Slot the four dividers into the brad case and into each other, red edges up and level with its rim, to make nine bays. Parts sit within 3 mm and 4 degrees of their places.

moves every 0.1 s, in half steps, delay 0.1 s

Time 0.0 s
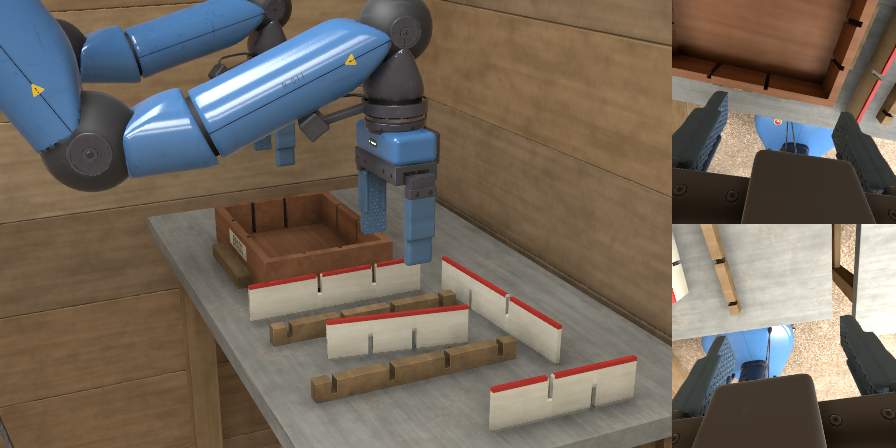C520 R514588484500600500540500408094e439553468 L473596606500600500540500408094e400548576

hold
B501500502
B505500507
L500500500 B509501513
B514502519
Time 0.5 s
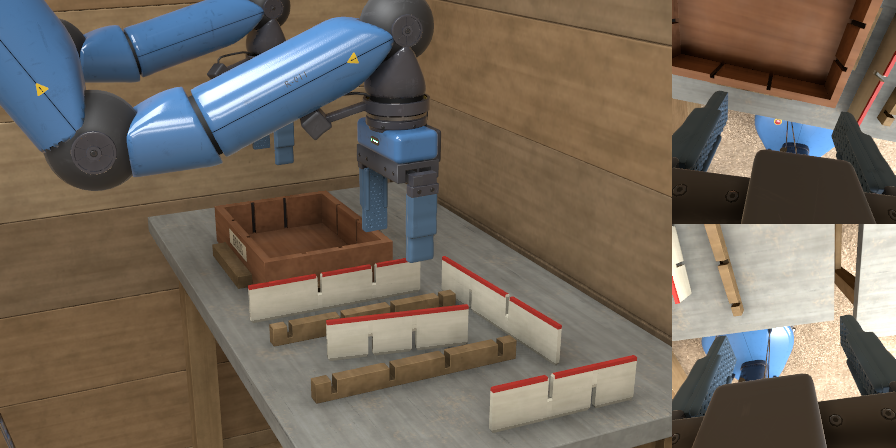C520 R515588488500600500542500409094e441553470 L472596608500600500542500409094e400548578

B518503525
B522503531
B524503535
B526503539
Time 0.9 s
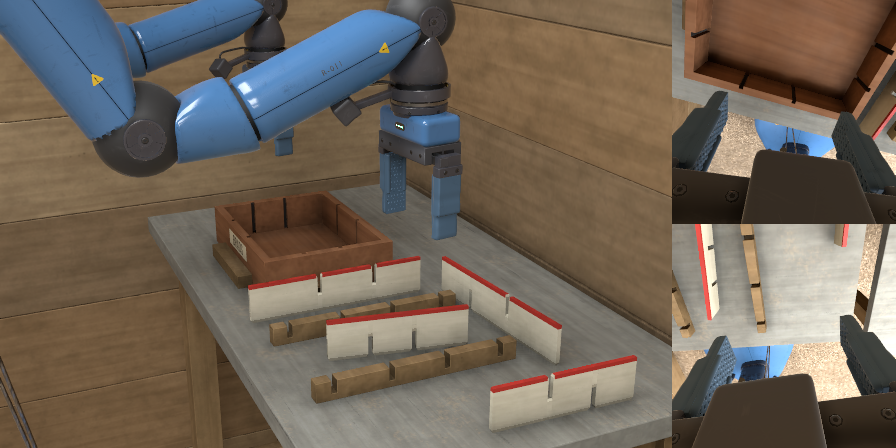C520 R524588508500600500550500414094e452553483 L470596624500600500550500414094e400548587

B529504542
B531505544
B531505545
B531504545
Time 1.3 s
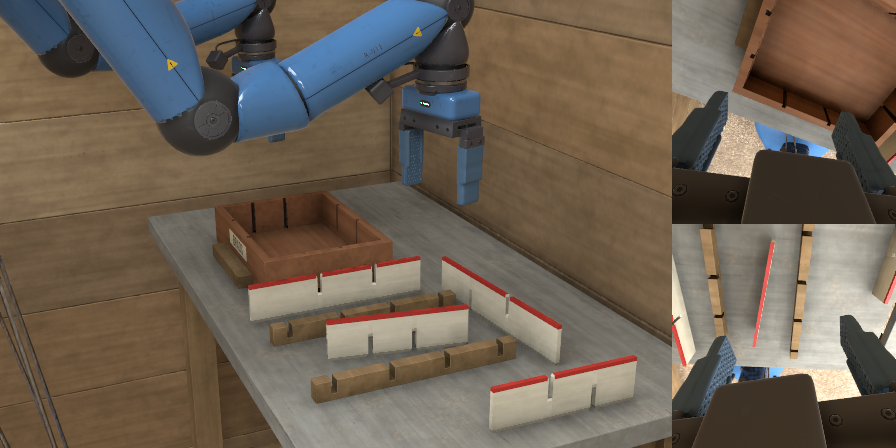C520 R533588538500600500562500421094e464553504 L463596646500600500561500421094e399548600

B530504544
B529504543
B528504541
B525504537
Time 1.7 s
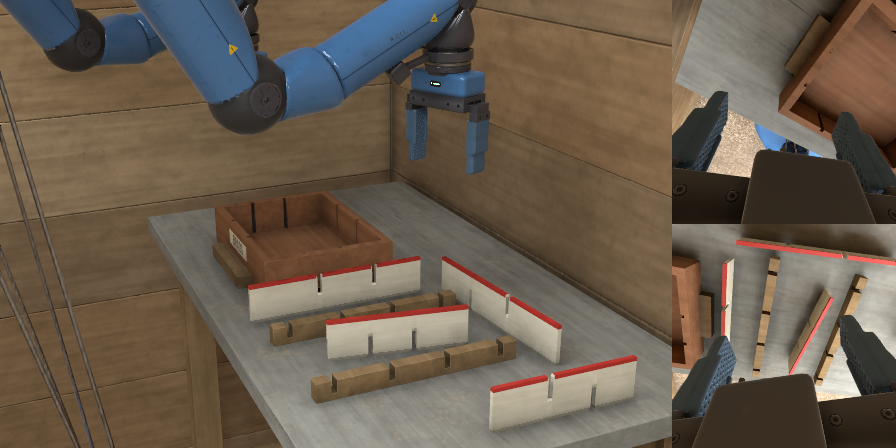C520 R537588570500600500572500430094e474553526 L454596667500600500572500430094e397548612

B522503532
B519502527
B515502522
R499498496 B511502516
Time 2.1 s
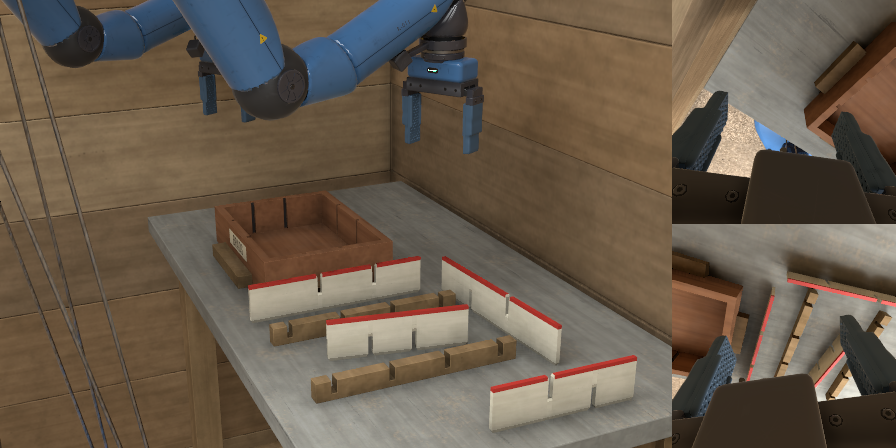C520 R537588590500600500577500437094e478553541 L446596680500600500577500437094e394548620

B507501510
hold
hold
R497500495500500500460
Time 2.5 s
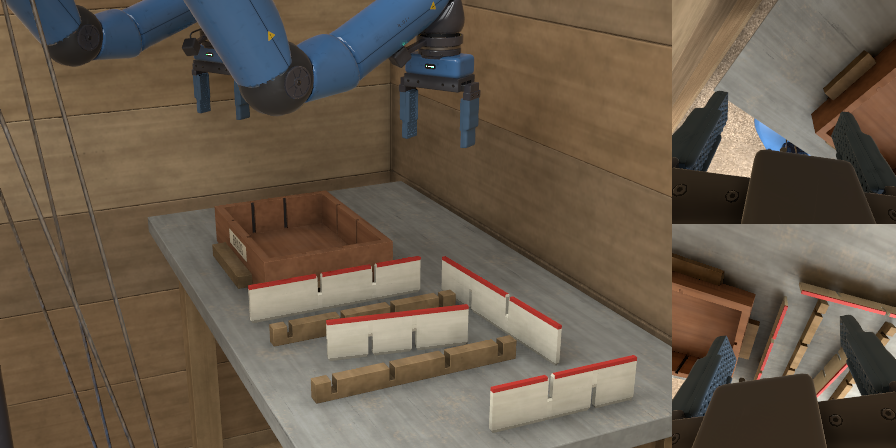C520 R537588594500600500579500438094e479553544 L444596682500600500578500438094e393548621

R487510492500504500460
R477522487500510500460
R462538480500516500460
R447550473500522500462
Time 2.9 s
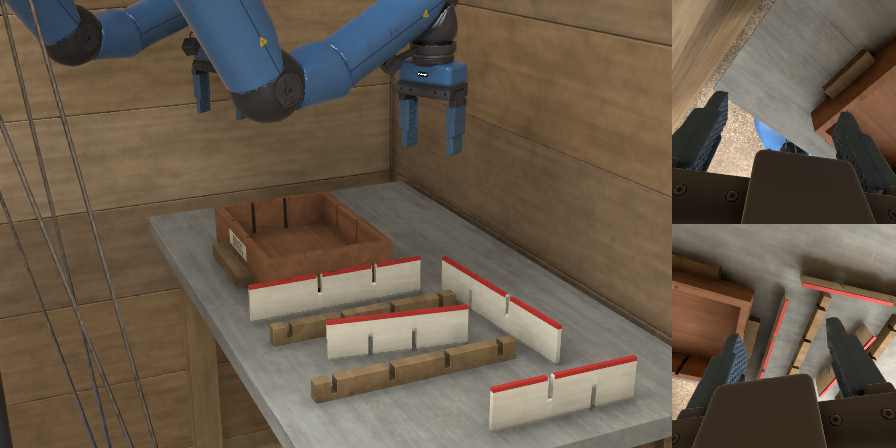C520 R532593591500600500574500432057e474556540 L444596682500600500578500438094e393548621

R437558465500526500500
R434562460500528500500
R431564460500528500500
R432566462502528499500
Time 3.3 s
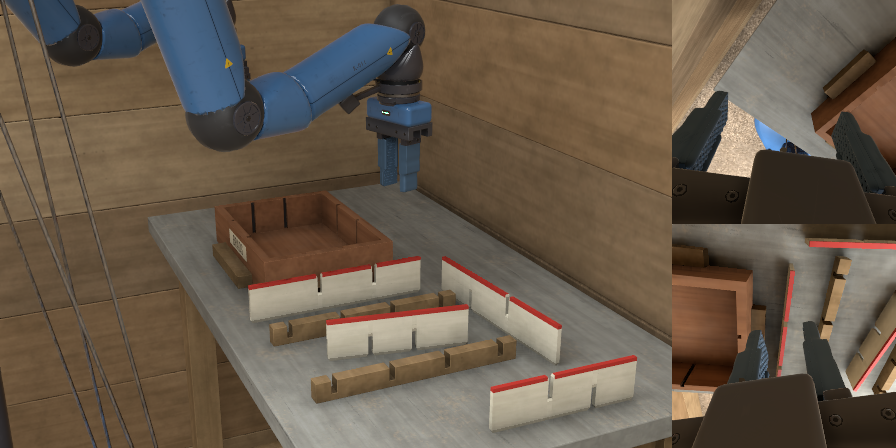C520 R518607583500600500558500419034e460562529 L444596682500600500578500438094e393548621

R436564464500526500500
R440558466500524500500
R450546473500520500500
R465534480500516500500
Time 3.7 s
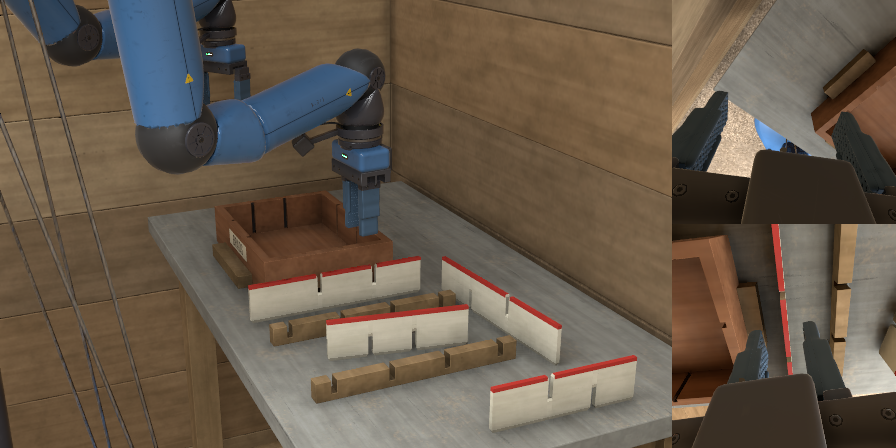C520 R504620576500600500542500409034e448565519 L444596682500600500578500438094e393548621

R477522487501510502500
R487514492501506502500
R495506496
hold
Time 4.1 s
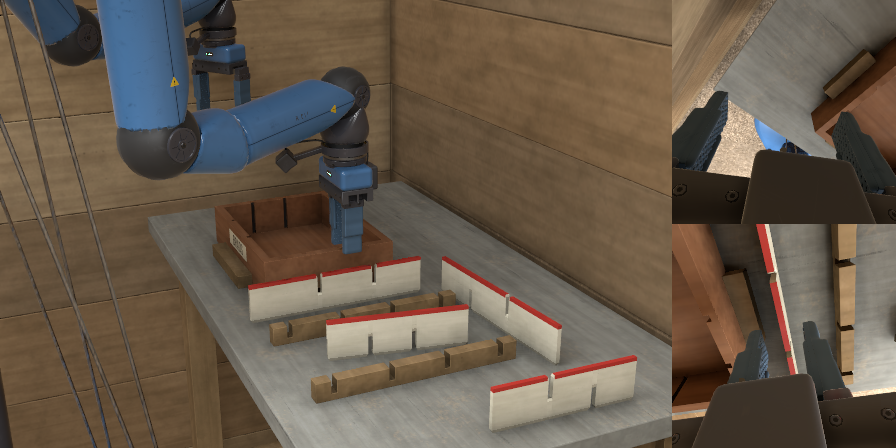C520 R501623574500600500537500407034e446565516 L444596682500600500578500438094e393548621

hold
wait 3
R499498503
hold
hold
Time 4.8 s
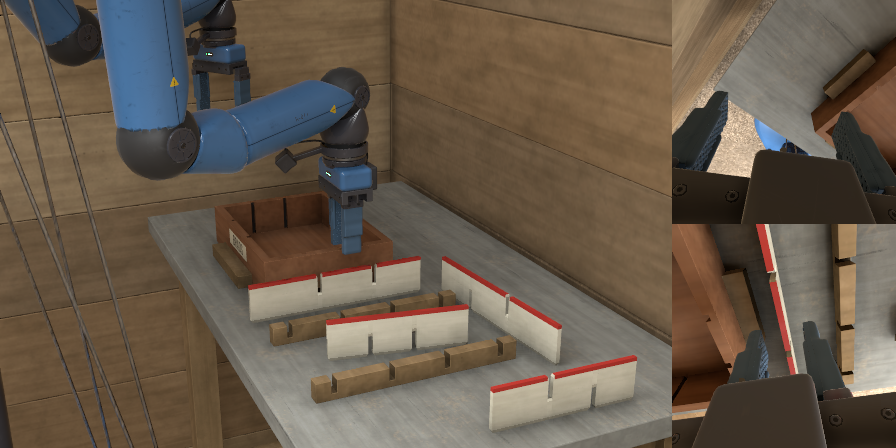C520 R501623574500600500537500407034e446565516 L444596682500600500578500438094e393548621

hold
R500526500
R500552500
R500562500
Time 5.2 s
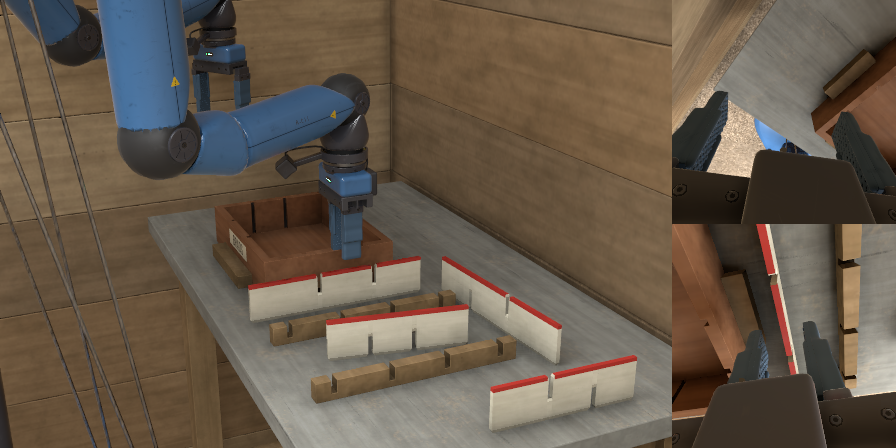C520 R501629574500600500537500407034e446565516 L444596682500600500578500438094e393548621

R500564500
R500556500
R500542500
R498524501
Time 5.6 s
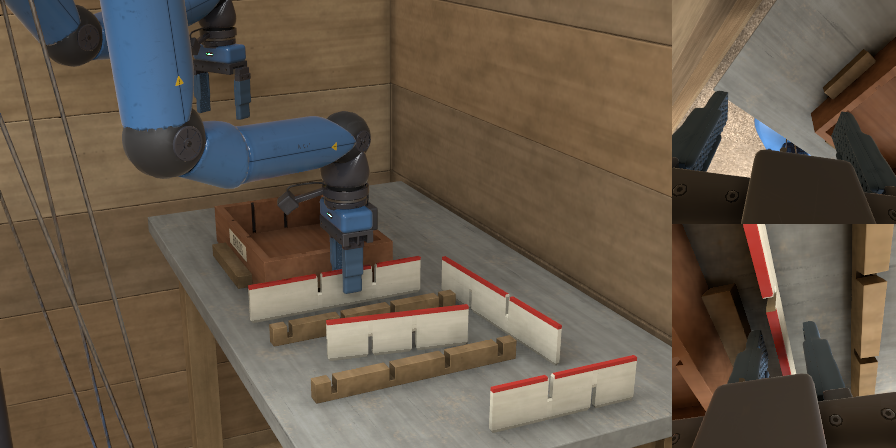C520 R501642574500600500537500407034e447565518 L444596682500600500578500438094e393548621

R498510501500500500466
R500504500
hold
hold
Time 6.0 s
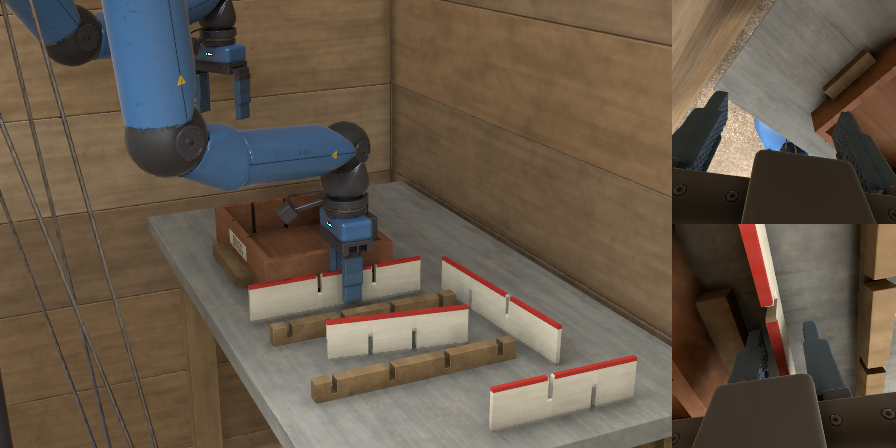C520 R501643575500600500537500407024e448565518 L444596682500600500578500438094e393548621

R500500500
hold
hold
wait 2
R500478500
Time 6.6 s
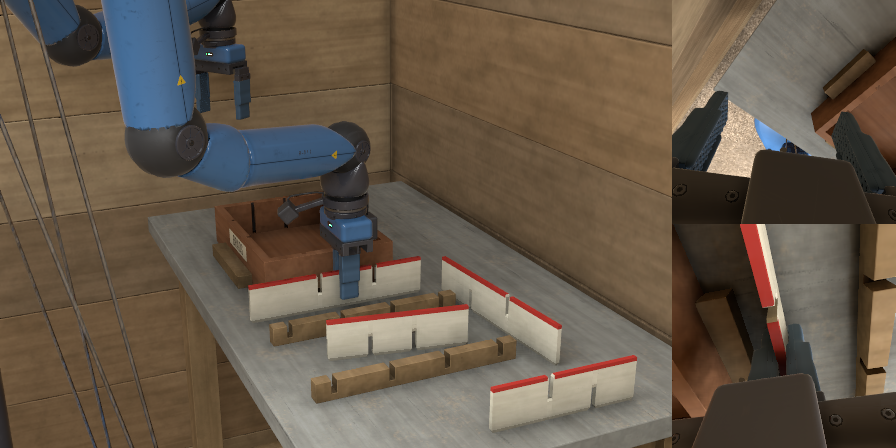C520 R501643575500600500537500407010e448565518 L444596682500600500578500438094e393548621

R500454500
R500430500
R497416502500498500500
R486416519500492500500
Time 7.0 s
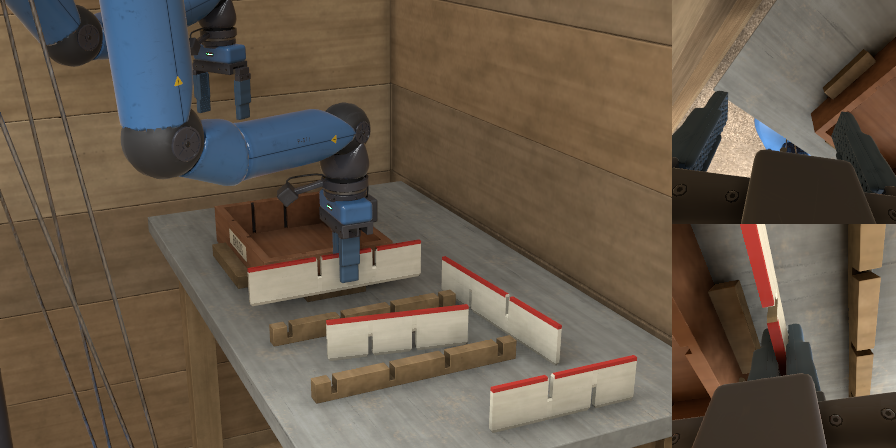C520 R501631575500600501537500407010e446565516 L444596682500600500578500438094e393548621

R474428540500484500500
R459460564500474500500
R449490581498468501500
R443504587498466501500
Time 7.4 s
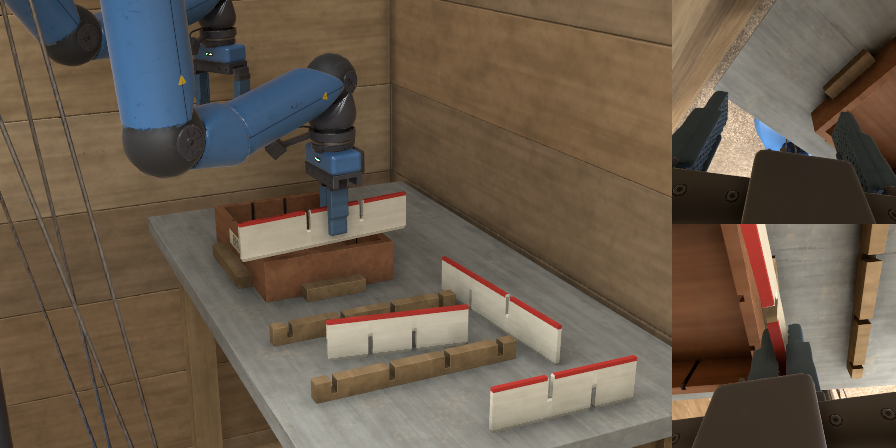C520 R494619585500600500551500414010e449564521 L444596682500600500578500438094e393548621

R443506587500466500500
R443506587503464501500
R443506587501464502500
R446504583500466500500
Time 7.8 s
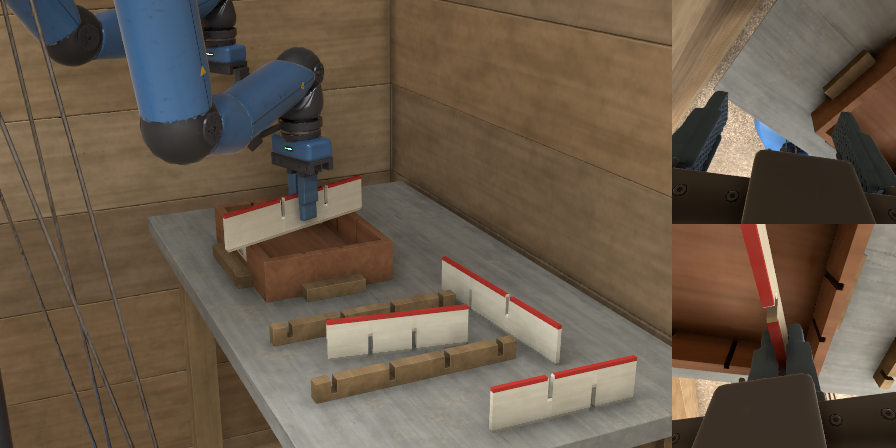C520 R480621608500600499574499433010e451563533 L444596682500600500578500438094e393548621

R450504576500470500500
R460504562501476502500
R472502544501476502500
R486500522501450502500
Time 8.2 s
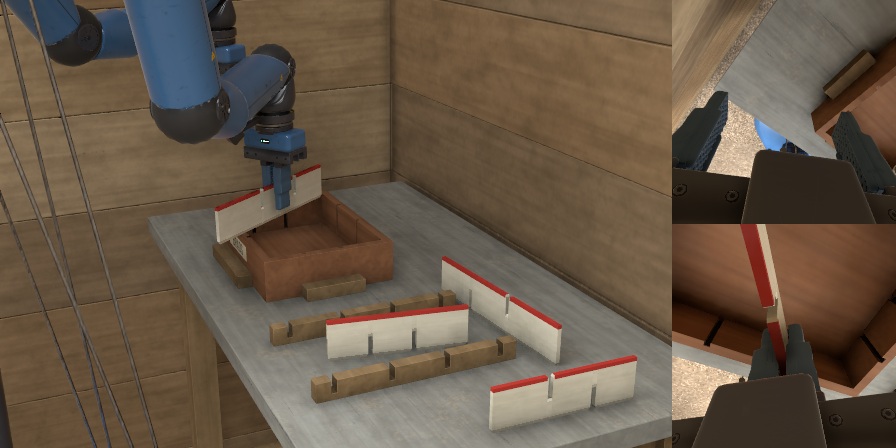C520 R471621621500600499585499448010e452560544 L444596682500600500578500438094e393548621

R496498505500422500500
R500498500502412499500
R502500499500412500500
R500500500500426500500
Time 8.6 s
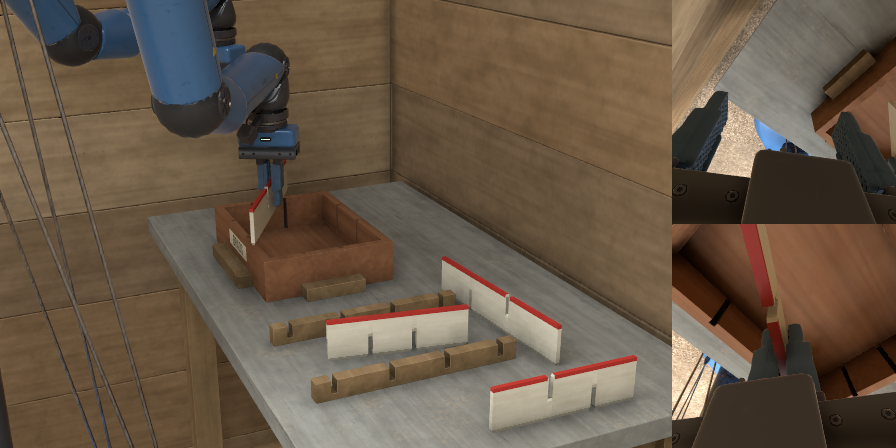C520 R470621622500600500599500512010e452559544 L444596682500600500578500438094e393548621

R500500500500446500500
R500510500500470500500
R500518500
R499512498
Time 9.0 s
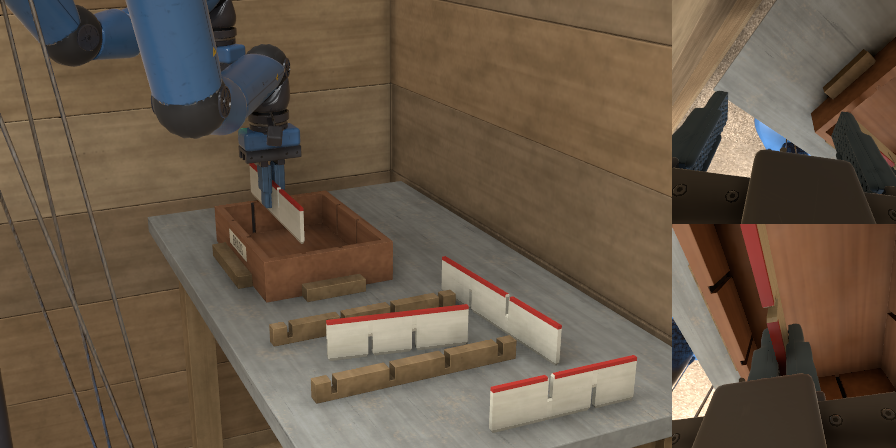C520 R470624622500600500593500537010e452559545 L444596682500600500578500438094e393548621

hold
hold
hold
R501508502
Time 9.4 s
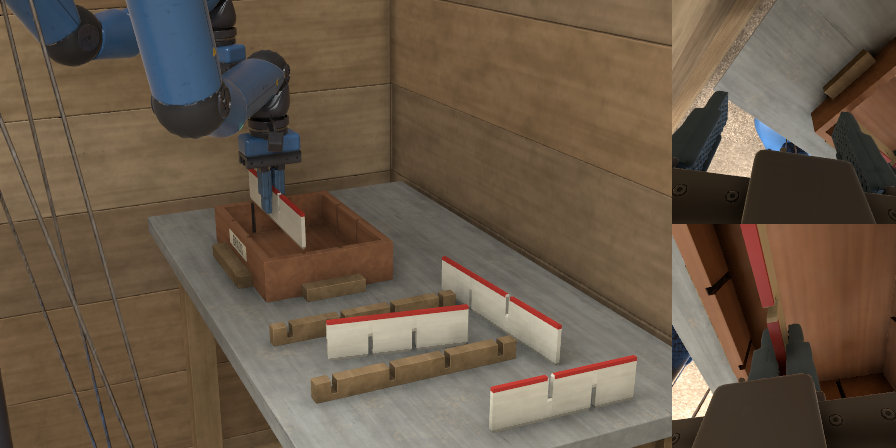C520 R470624622500600500593500537010e452560544 L444596682500600500578500438094e393548621

R499518503
R498522501
R500524500
R500526500
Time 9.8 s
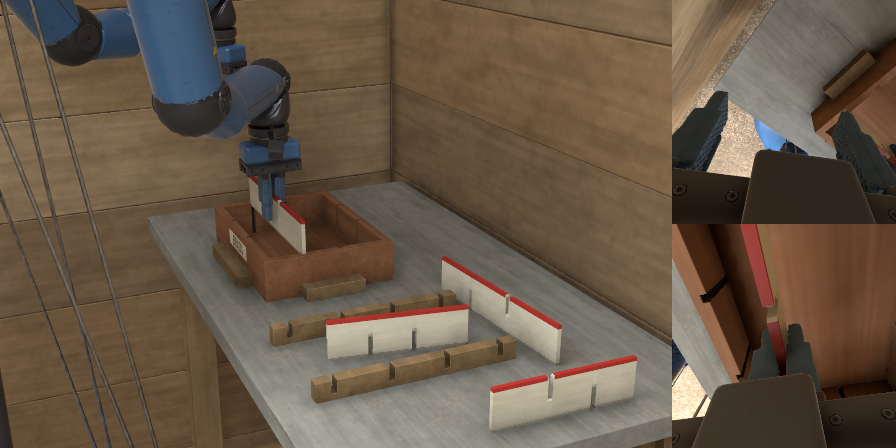C520 R470630623500600500593500537010e452559545 L444596682500600500578500438094e393548621

R499528498
R499530498
R500532500
R500532500
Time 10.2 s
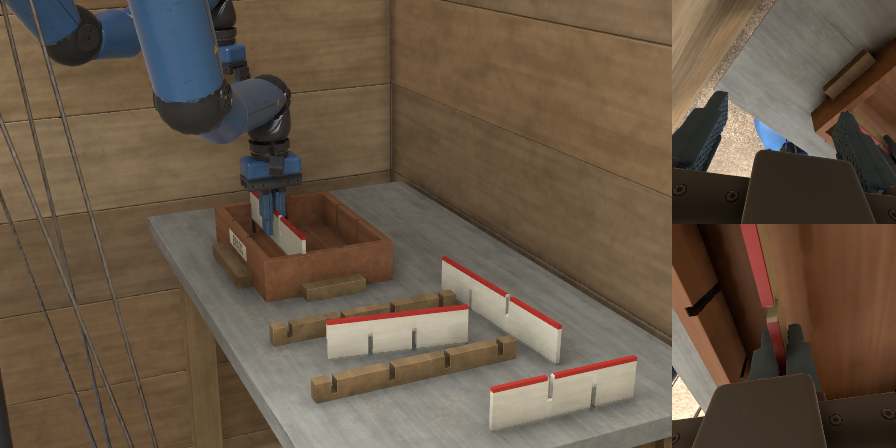C520 R470636623500600500593500537010e452559547 L444596682500600500578500438094e393548621

R500528500
R500520500
R499512498
R499506498
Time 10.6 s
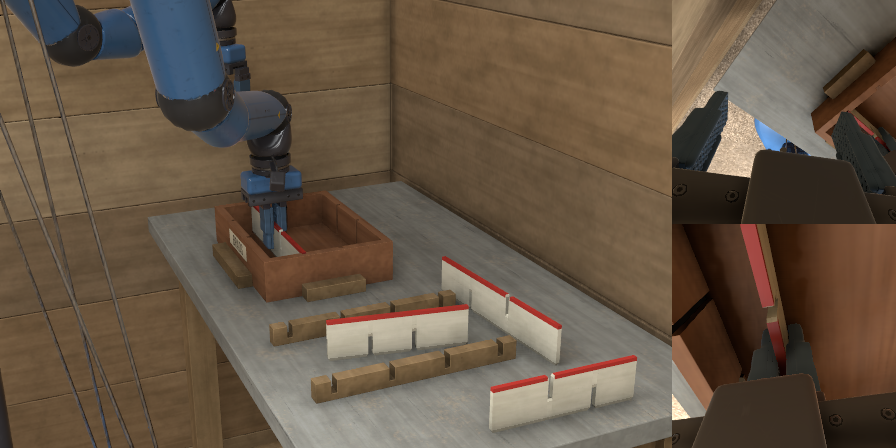C520 R470641623500600500593500537010e452558548 L444596682500600500578500438094e393548621

hold
hold
R500504500498500501510
R499504498498500501506
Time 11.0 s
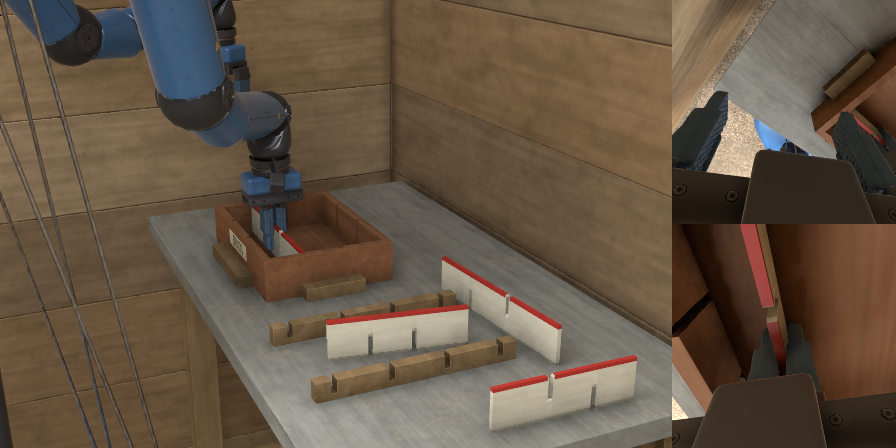C520 R470641623500600500593500537010e453558549 L444596682500600500578500438094e393548621

hold
hold
R501494502500500500518
R500476500
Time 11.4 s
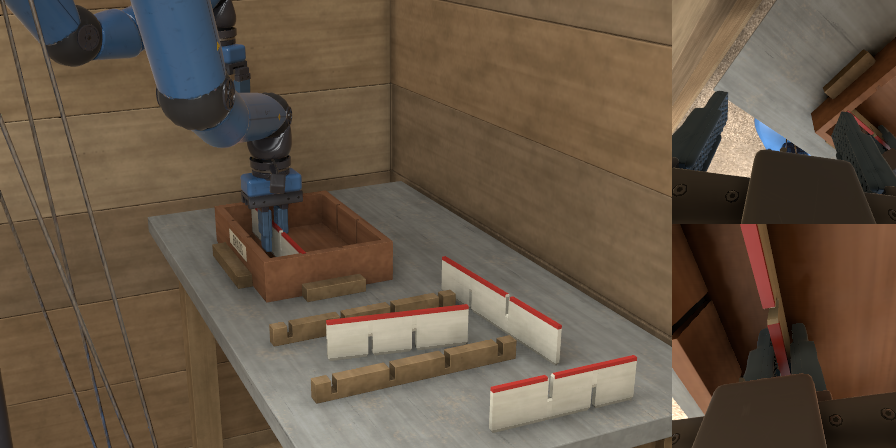C520 R470640623500600500593500537016e453558549 L444596682500600500578500438094e393548621

R501456497
R501432497
R506420491500504500500
R527440465500512500500
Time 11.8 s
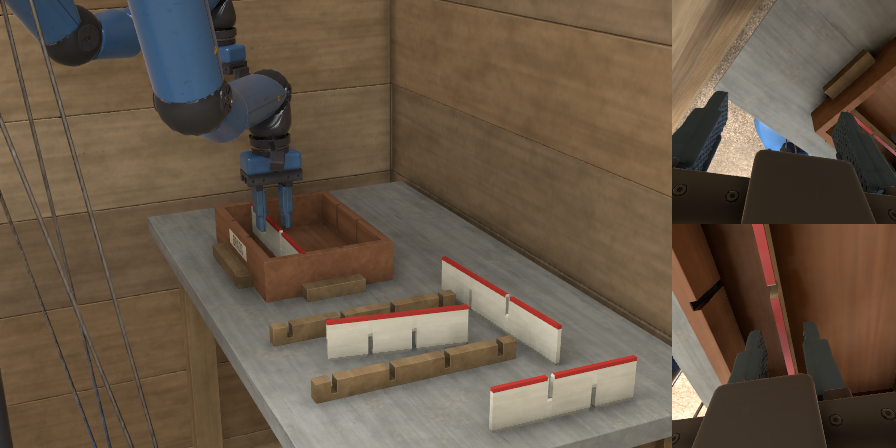C520 R471627622500600500593500536034e452559544 L444596682500600500578500438094e393548621

R548468436500522500500
R559488420500528500500
R563498418500530500500
R563500418497530499500
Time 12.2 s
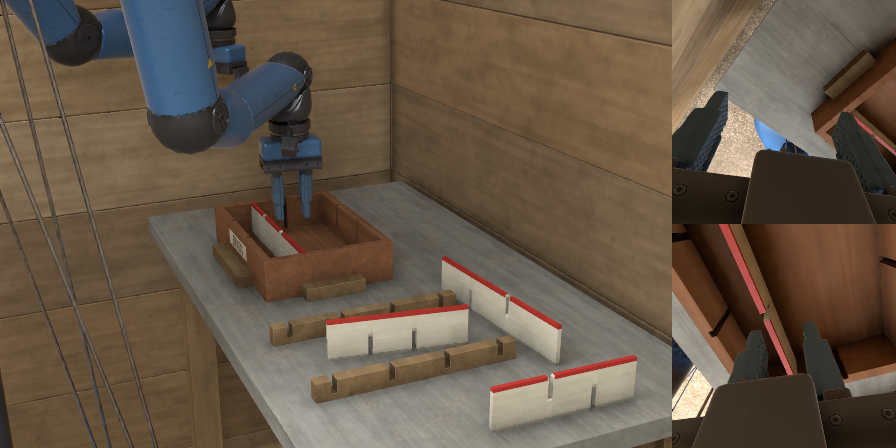C520 R483623606500600501599500517034e452563532 L444596682500600500578500438094e393548621

R562500417497528499500
R561500419500528500500
R561502419500530500500
R562502417499530498500
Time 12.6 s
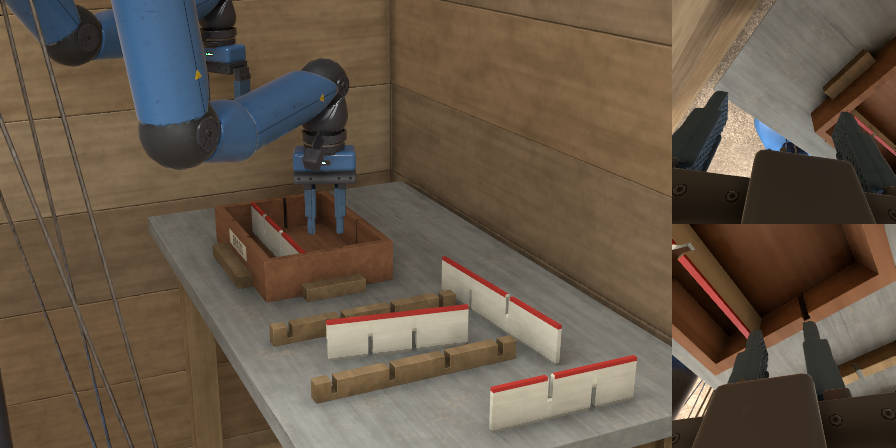C520 R498623585499600501600501492034e450564522 L444596682500600500578500438094e393548621

R563500415499528498500
R563500418499528498500
R563500418499530498500
R563500418499530498500
